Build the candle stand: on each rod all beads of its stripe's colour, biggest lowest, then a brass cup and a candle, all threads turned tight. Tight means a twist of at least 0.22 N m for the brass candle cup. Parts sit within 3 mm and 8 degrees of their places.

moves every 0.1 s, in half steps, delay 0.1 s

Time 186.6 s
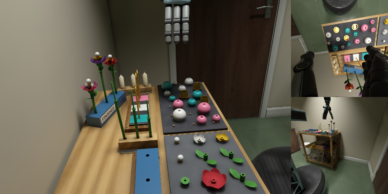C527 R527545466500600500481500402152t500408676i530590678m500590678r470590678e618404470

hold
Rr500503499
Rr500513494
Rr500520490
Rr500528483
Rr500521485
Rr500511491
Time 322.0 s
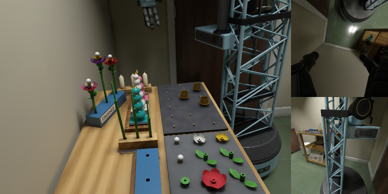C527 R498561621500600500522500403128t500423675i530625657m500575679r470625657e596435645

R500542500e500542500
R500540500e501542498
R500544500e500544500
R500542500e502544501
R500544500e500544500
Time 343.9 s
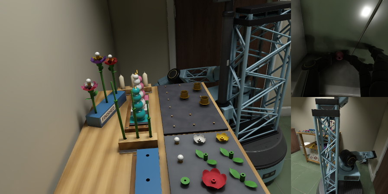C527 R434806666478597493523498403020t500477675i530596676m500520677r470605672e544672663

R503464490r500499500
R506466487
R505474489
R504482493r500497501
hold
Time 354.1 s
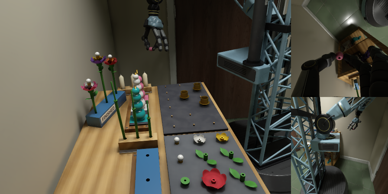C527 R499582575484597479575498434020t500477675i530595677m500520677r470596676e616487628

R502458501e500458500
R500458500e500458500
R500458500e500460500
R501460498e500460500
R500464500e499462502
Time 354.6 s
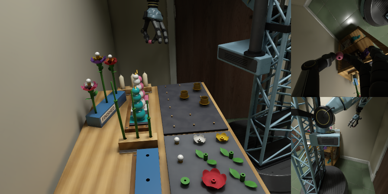C527 R499571575484597480575498434020t500477675i530595677m500520677r470596676e616476628

R500470500e496464503
R500478500e498472504
R502484501e500482500
Re501490498
R500496500
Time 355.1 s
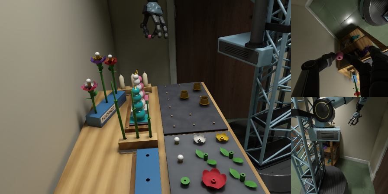C527 R499565575484597479575498434020t500477675i530595677m500520677r470596676e616470628

hold
hold
hold
R502494501
R500484500e502488501
R500470500e499472502
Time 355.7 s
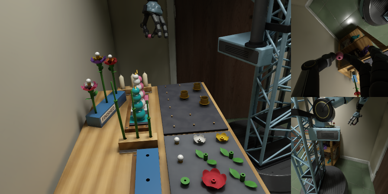C527 R499564575484597480575498434020t500477675i530595677m500520677r470596676e616469628

R500456500e500458500
R500448500e503454499
R500448500e503454499
R500454500e500456500
R501456498e500456500
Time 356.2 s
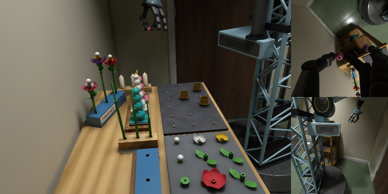C527 R499552575484597480575498434020t500477675i530595677m500520677r470596676e616457628

R501456498e500456500
R502456501e500456500
R502458501e500456500
R500456500e500456500
R500456500e500456500
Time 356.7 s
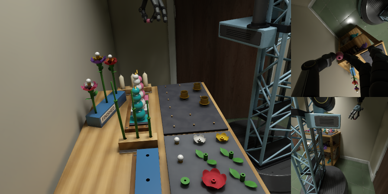C527 R499541575484597479575498434020t500477675i530595677m500520677r470596676e616446628

R500464500e497460501
R500478500e496472503
hold
hold
hold
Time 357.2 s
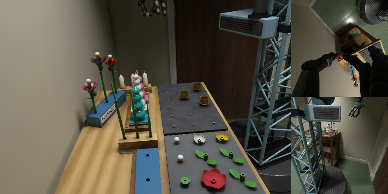C527 R499535575484597479575498434020t500477675i530595677m500520677r470596676e615440628

hold
hold
B498500500
B491500500
B479500500
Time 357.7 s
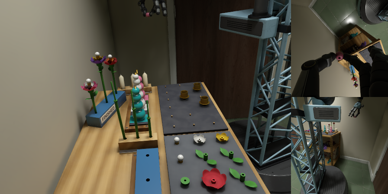C527 R499535575484597479575498434020t500477675i530595677m500520677r470596676e616440627

B468500500
B458500500
B449500499
B441500499
B436500499
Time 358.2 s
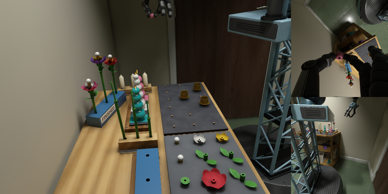C527 R507535553484597479575498434020t500477675i530595677m500520677r470596676e624440605

B432500499
B431500499
B432500500
B435500500
B440500499
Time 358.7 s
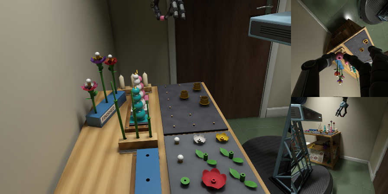C527 R519535519484597480575498434020t500477675i530595677m500520677r470596676e635440572

B447500499
B456500500
B466500500
B477500500
B488500500
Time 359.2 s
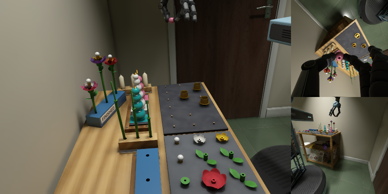C527 R526535499484597480575499434020t500477675i530595677m500520677r470596676e643440552

hold
hold
hold
hold
hold
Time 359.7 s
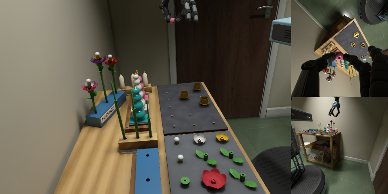C527 R526535499484597480575498434020t500477675i530595677m500520677r470596676e643440551

hold
R493504492
R484510483
R468520466
R456526454
R444532441
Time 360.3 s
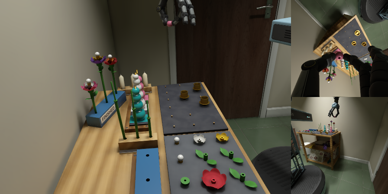C527 R520539492484597479575498434020t500477675i530595677m500520677r470596676e635442549

R438538436
R434540431
R434540431
R434540434
R434540434
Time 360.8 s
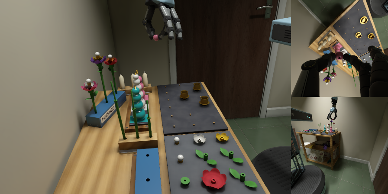C527 R503549475485597479575498434020t500477675i530595677m500520677r470596676e612449540

R435538432
R437538433
R441538439
R448538447
R461534461
